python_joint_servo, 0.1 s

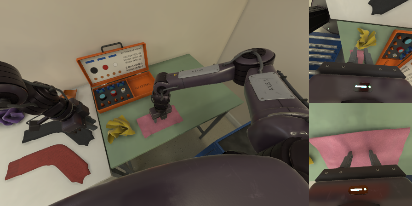R joints 85 35 -111 101 -67 -9 -34, 432 -141 14, 0 0 -100, 16 -99 0, 51. L joints 117 60 -112 129 -68 14 81, 391 162 202, 4 -25 -97, 98 18 0, 20. Torso joints 739. Base. Head -16 54. Camera 125 -19 640, 56 -16 -81, -27 -96 0
right.servo_j([1.489, 0.614, -1.946, 1.767, -1.165, -0.150, -0.598])
right.gripper.move(0.051)
left.servo_j([2.039, 1.046, -1.962, 2.246, -1.184, 0.241, 1.405])
left.gripper.move(0.020)
torso.move(0.739)
base.move(0.000, 0.000, 0.000)
head.move(-0.278, 0.949)

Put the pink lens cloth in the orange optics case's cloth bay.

right.servo_j([1.487, 0.613, -1.948, 1.764, -1.163, -0.150, -0.600])
right.gripper.move(0.046)
head.move(-0.280, 0.949)
